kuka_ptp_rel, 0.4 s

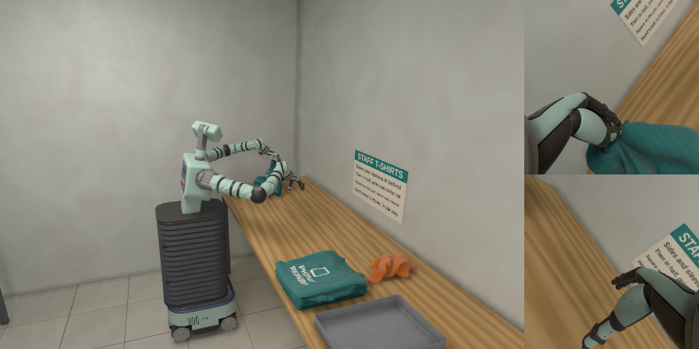R joints 70 61 -40 100 83 -87 63, 618 -221 182, 8 2 -100, 98 19 8, 81, tips 13 -11 103, 18 89 104, 4 89 106. L joints 79 64 -47 97 83 -79 61, 640 206 233, 19 -4 -98, -96 22 -19, 0, tips 13 -35 103, 18 -48 105, 3 -48 104. Torso joints 194. Base. Camera -184 -2130 960, 28 91 -31, 95 -30 -1

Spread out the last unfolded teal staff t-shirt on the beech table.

R: PTP_REL {A1 0.02, A2 -0.05, A3 -0.01, A4 -0.09, A5 -0.01, A6 0.01, A7 -0.05}
L: PTP_REL {A1 0.51, A2 2.18, A3 1.78, A4 3.98, A5 -0.62, A6 0.32, A7 2.08}
L: GRIP(0.0)
